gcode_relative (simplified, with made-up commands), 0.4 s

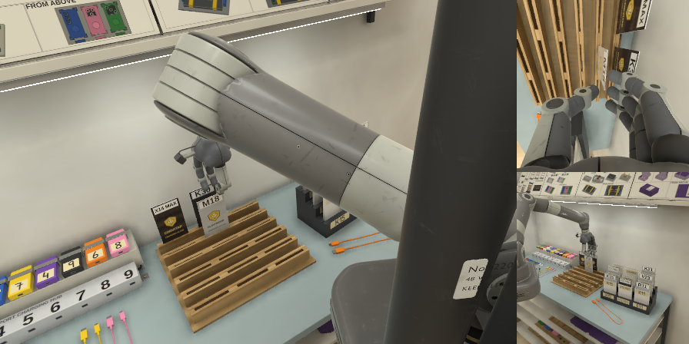R 585 403 221, 16 8 -98, 86 47 18, 13, tips 0 -19 176, 30 17 178, 0 17 178, -30 17 178. Camera -204 263 735, 85 2 -53, -5 -99 -11

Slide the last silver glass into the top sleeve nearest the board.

G91 G1 X-1.6 Y24.9 Z-6.4 A0.2 B-0.3 C-0.6 S13.4
